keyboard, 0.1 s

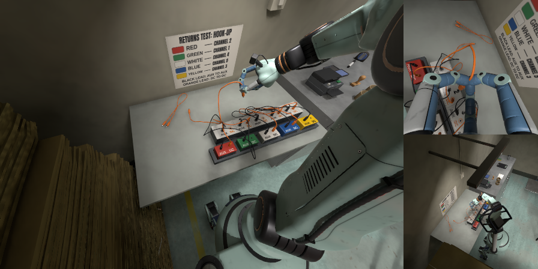R 161 364 460, -60 75 27, 44 3 90, 0, tips 0 -10 132, 4 -1 133, -5 2 133. Base. Camera 1503, 0 85 53, 100 0 0

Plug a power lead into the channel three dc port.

> d24 f3 w2 i2 e3 j2 z12 thumb 0 3 -2 index -3 -1 -4 middle 2 -2 -4
